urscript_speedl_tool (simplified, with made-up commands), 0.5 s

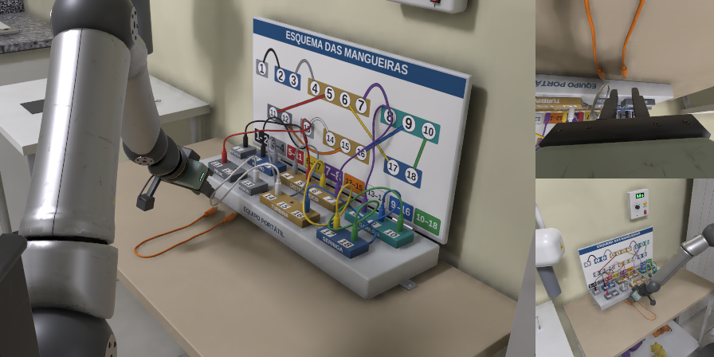R -125 573 1132, 37 71 60, -85 0 53, 23. Base. Camera 639, 0 43 90, 100 -1 0

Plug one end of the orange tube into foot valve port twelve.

speedl(in_tool([0.049, 0.004, 0.075, 0.00, 0.00, 0.02]), a=5)
rq_move(201)
set_base([0.000, 0.000, 0.000])
